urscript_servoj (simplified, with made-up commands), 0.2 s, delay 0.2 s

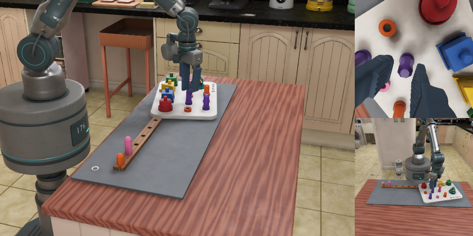R joints -10 29 104 1 48 -45, 553 99 91, -1 1 -100, -81 59 2, 29. Torso joints 164. Base. Camera 858 -1307 669, -21 87 -44, 97 23 0
servoj([-0.1798, 0.5020, 1.8150, 0.0218, 0.8327, -0.7780])
rq_move(174)
set_torso([0.164])
set_base([0.000, 0.000, 0.0000])

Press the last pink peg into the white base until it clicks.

servoj([-0.0446, 0.3906, 1.8700, 0.0118, 0.8897, -0.8582])
set_base([0.000, 0.000, 0.0001])
